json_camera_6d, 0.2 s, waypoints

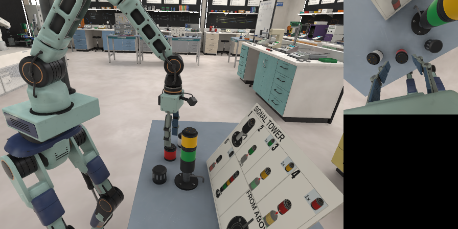R -1 85 808, -3 91 42, -33 39 -86, 76. Base. Camera 524, 3 -90 -43
{"arm": {"position": [-0.001, 0.085, 0.808], "rotation": [0.944, 0.163, -0.286, -0.328, 0.393, -0.859], "gripper": 0.076}, "base": [0.000, 0.000, 0.000]}

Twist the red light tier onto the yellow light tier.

{"arm": {"position": [-0.002, 0.094, 0.812], "rotation": [0.948, 0.152, -0.278, -0.316, 0.397, -0.862], "gripper": 0.076}, "base": [0.000, 0.000, 0.000]}
